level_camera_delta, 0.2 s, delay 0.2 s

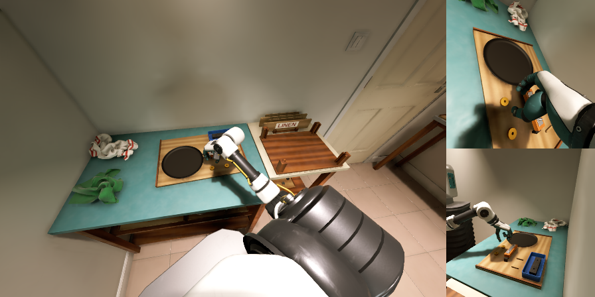R -51 609 481, 0 100 0, -85 0 52, 36, tips 15 21 124, 24 73 126, 7 72 125, -10 40 66, -22 39 59. Base. Head -38 47. Camera 1493, 1 74 67, 100 -1 0

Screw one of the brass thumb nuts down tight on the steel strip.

R497523488500469500501t500499500i500500500m500500500r500500500l501500499 B500500500 E501500
